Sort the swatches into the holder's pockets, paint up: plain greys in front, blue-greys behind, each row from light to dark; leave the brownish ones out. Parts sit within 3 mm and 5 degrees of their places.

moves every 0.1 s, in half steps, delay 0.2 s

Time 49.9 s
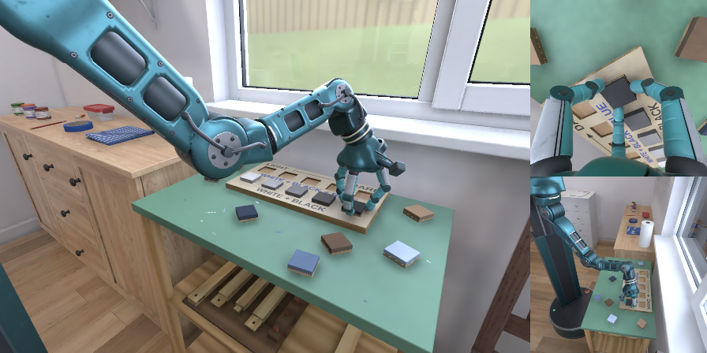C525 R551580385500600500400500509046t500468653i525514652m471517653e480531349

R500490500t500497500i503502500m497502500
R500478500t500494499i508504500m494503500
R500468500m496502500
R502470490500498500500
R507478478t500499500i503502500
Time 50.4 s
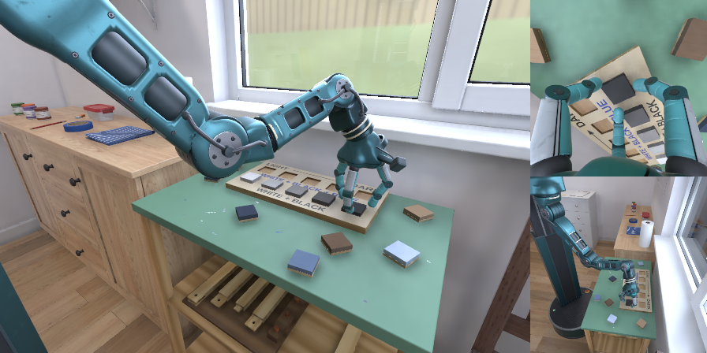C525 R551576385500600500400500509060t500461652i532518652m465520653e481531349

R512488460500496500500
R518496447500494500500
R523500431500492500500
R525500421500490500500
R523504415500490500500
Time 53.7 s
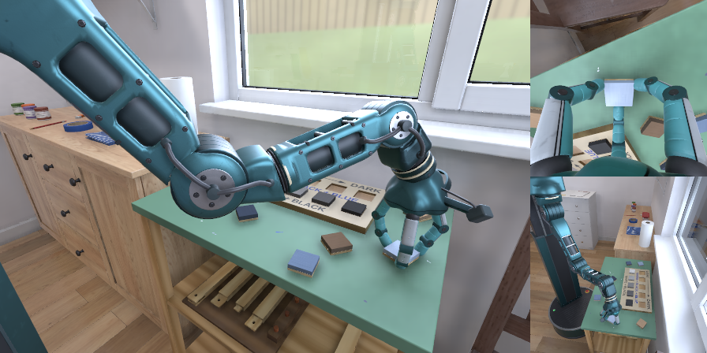C525 R562583350500600500400500495047t500468653i529517652m474515652e482536331

R496470506
R489462516500498500500
R481460531500496500500
R470466551500494500500
R457480566500492502500
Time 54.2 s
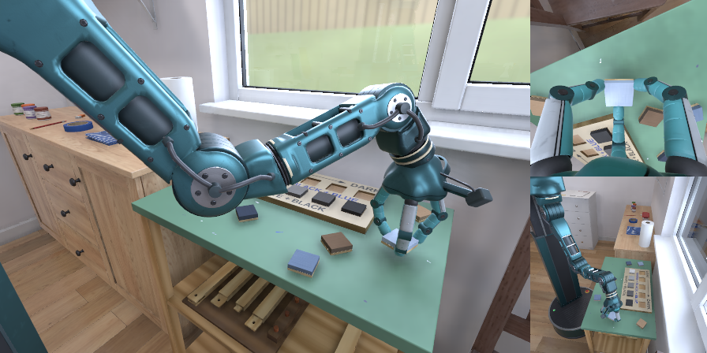C525 R561576352500600500400500494046t500468653i529517653m475515652e482536331

R449492580500492502500
R446498588500490500500
R444500592500490500500
R444500590500490500500
R444500590500490502500
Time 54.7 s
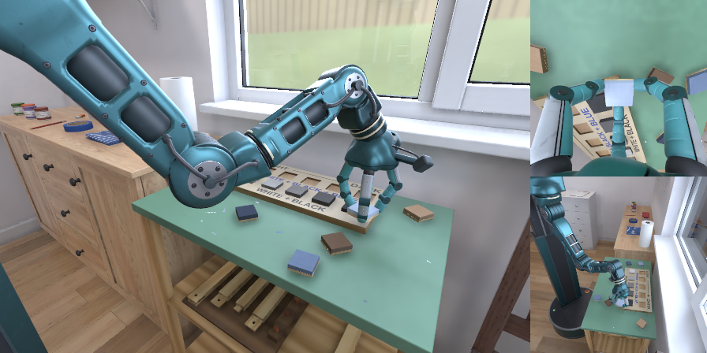C525 R548572372501600500401500486046t500468653i529517653m475515652e477537339

R444500590500490502500
R444500590502490500500
R444500590502490500500
R444500590500490500500
R444500590500490500500
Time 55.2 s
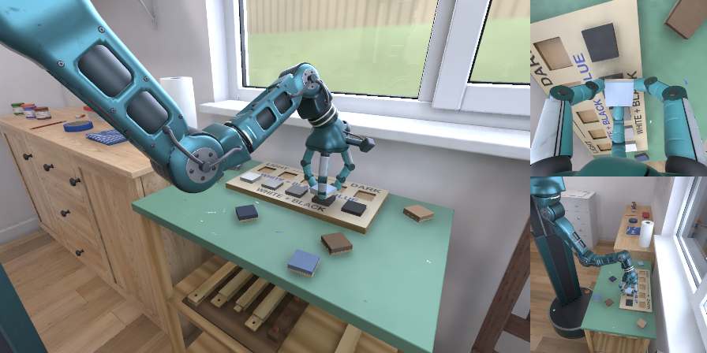C525 R533573396500600500403500477046t500468653i529517653m475515652e471537348

R446500588500490500500
R446498590502490500500
R444500590502490500500
R444502590500490500500
R444502590500490500500i493494497m503499499
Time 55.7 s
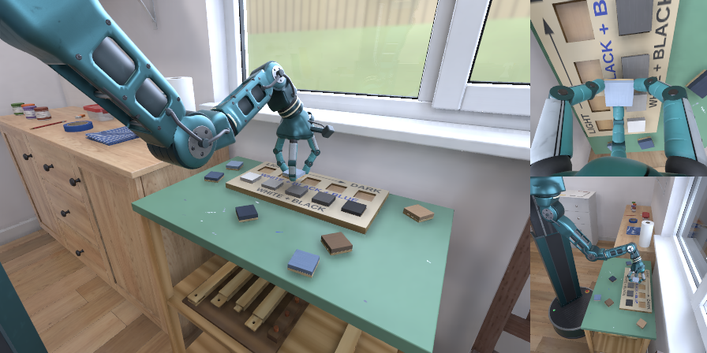C525 R519572420500600500405500469046t500468653i529517653m475515652e466533360

R447506584502490502500i493494497m503499499
R453510574502492500500i493494497m503499499
R466510557502494500500i493494498
R476508539502496500500i493494498
R487510522i493494498
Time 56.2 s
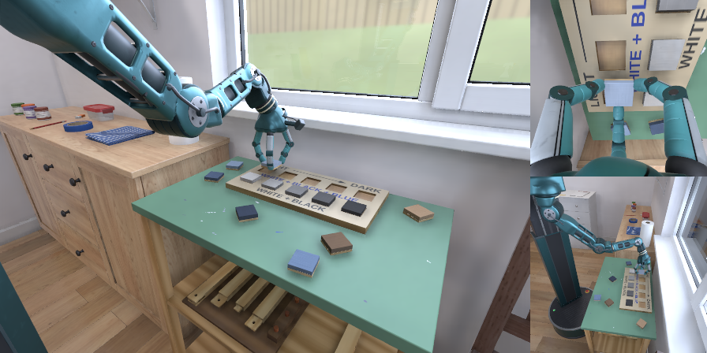C525 R504575443500600499408500460046t500468653i529517652m475515652e462522376

R496512508500498500500i493494498
R500510502i493494498
Ri493494498
R500500500i493494498
Ri493494497
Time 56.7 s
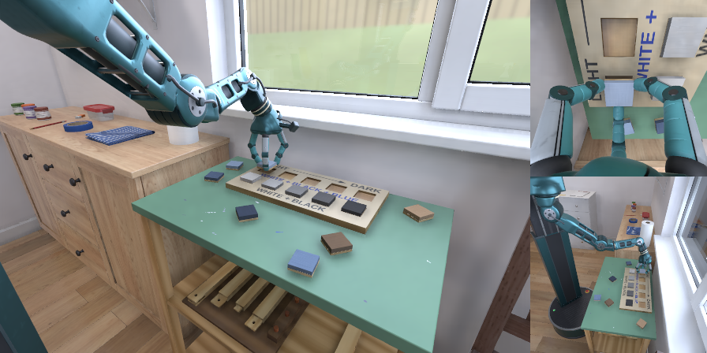C525 R502577446500600499409500459046t500468653i529517653m475515652e461520378

Ri493494497
R500502500i493494498
R500504500i493494498
R500508500i493494498m503499500
R500514500i493494498m503499500
R500514500i493494497m503499499
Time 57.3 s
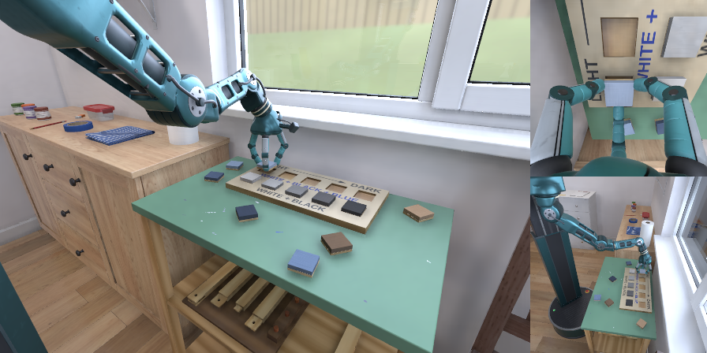C525 R502578446500600500409500459046t500468653i529517653m475515652e461520378

Ri493494498m503499499
Ri493494498m503499499
Ri493494497m503499499
Ri493494497m503499499
R500502498t500503499i496497499m501500500
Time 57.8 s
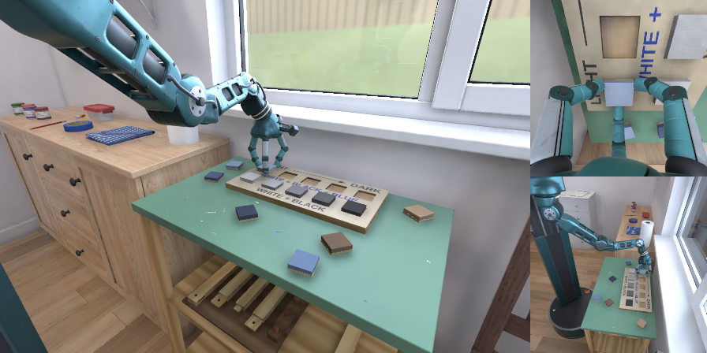C525 R502580446500600500409500459046t500468653i529517653m475515652e461520378

Rt500501500i500500501
Rt500499500i501501500m499501500
Rt500498500i502501500m498501500
R500498500t500498500i502501500m498501500
R500492500t500497500i503502500m497502500
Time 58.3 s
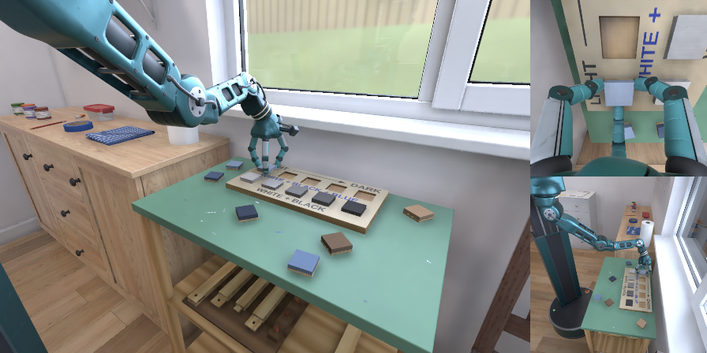C525 R502580446500600500409500459048t500467653i530517653m474515652e461520378

R500482502t500493500i506503500m492505500
R500472500t500494500i504502500
R492468506500498500500
R478474511500494500500
R457484524500486500500
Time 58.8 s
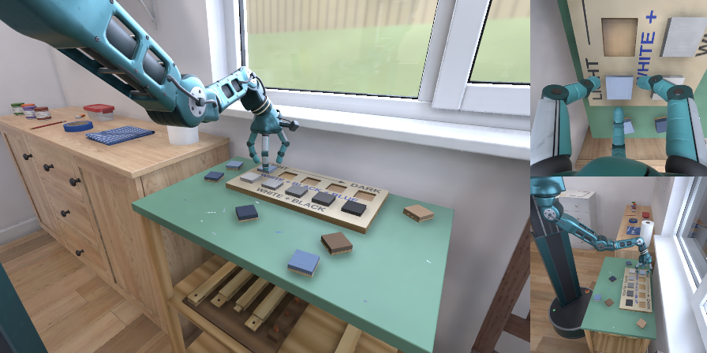C525 R502575446500600500409500458064t500460653i535520653m466520652e461520378

R432500537500476500500
R416510549500470500500
R410516550500470500500
R422516545500474500500
R445514530500482500500
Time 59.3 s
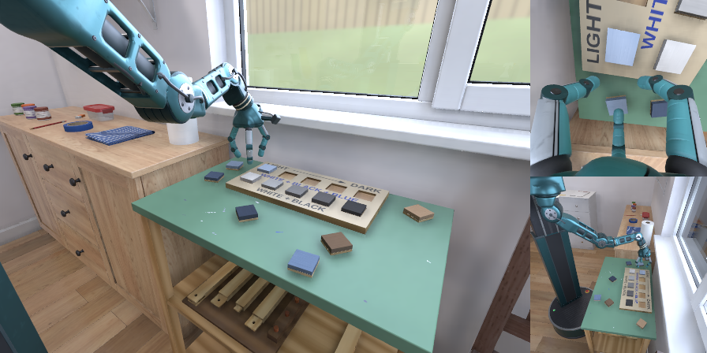C525 R486574455500600499418500442064t500459653i535520653m465520652e455519381

R469510517502490500500
hold
R498500500
hold
R500500500
